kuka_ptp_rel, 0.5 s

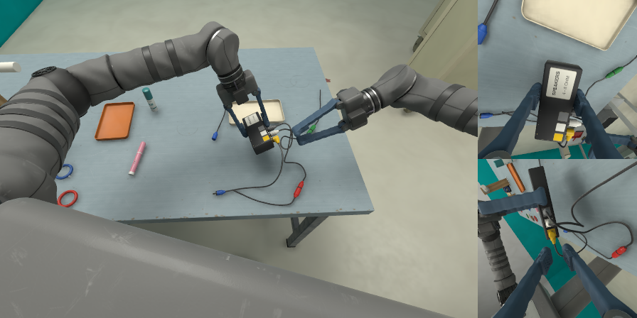R joints 79 38 -99 81 -53 83 -15, 480 -47 146, -44 78 -44, -6 -52 -85, 19. L joints 67 38 -74 97 -117 91 57, 522 83 95, -7 -41 -91, 50 -80 33, 55. Camera 87 18 612, 51 13 -85, 25 -97 0

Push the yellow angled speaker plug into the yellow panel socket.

R: PTP_REL {A1 20.57, A2 1.68, A3 -14.37, A4 23.00, A5 -20.48, A6 -11.61, A7 47.86}
R: GRIP(28.0)
L: PTP_REL {A1 6.25, A2 -6.52, A3 -8.94, A4 1.26, A5 -10.54, A6 7.97, A7 9.12}
L: GRIP(44.7)
